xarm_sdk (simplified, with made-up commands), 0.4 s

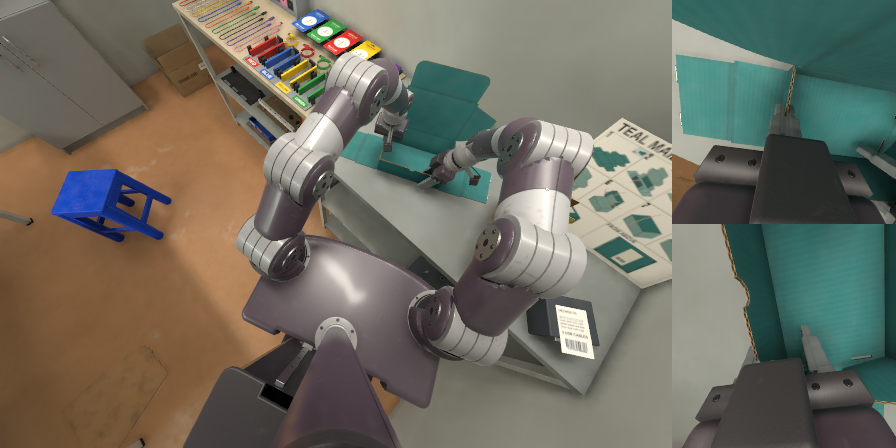R 516 -95 27, 0 35 -94, 100 1 0, 47. L 596 77 60, 27 0 -96, 2 -100 0, 2. Base. Camera -7 22 711, 33 14 -93, 39 -92 0
right.set_servo_cartesian([516.2, -94.7, 26.7, 179.9, -20.5, 90.6])
right.set_gripper_position(426)
left.set_servo_cartesian([595.8, 77.0, 60.4, 179.9, -15.6, 0.9])
left.set_gripper_position(16)
base.move(0.0, 0.0, 0.0)

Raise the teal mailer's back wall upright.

right.set_servo_cartesian([514.9, -98.2, 38.5, 179.5, -20.3, 86.0])
right.set_gripper_position(438)
left.set_servo_cartesian([593.7, 76.7, 54.0, 180.2, -14.2, 0.4])
left.set_gripper_position(0)
